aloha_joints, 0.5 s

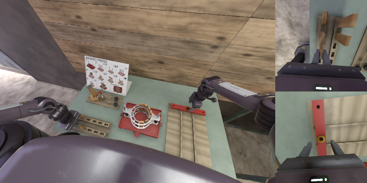R joints 77 29 -114 52 -58 9 27, 576 -293 86, 0 0 -100, -100 0 0, 66. L joints 82 106 -127 115 -48 -15 3, 215 460 110, 0 0 -100, 100 0 0, 11. Torso joints 849. Base. Camera 125 20 785, 56 15 -82, 26 -97 0
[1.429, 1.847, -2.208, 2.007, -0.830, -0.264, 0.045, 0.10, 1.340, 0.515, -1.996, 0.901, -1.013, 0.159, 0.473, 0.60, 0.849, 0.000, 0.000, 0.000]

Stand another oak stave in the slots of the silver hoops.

[1.430, 1.907, -2.129, 2.060, -0.919, -0.262, 0.052, 0.00, 1.340, 0.516, -1.996, 0.902, -1.012, 0.159, 0.473, 0.60, 0.849, 0.000, 0.000, 0.000]
